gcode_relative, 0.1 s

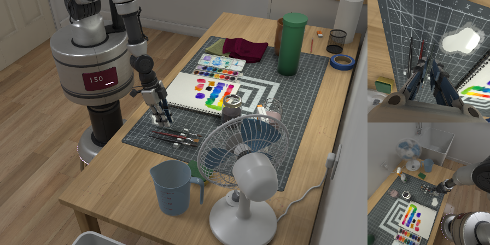R 467 189 58, 21 21 -95, -71 71 0, 16. Camera 1621 -114 1032, -73 24 -64, 34 94 -4

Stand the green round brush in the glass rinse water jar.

G91 G1 X0.5 Y0.9 Z-1.0
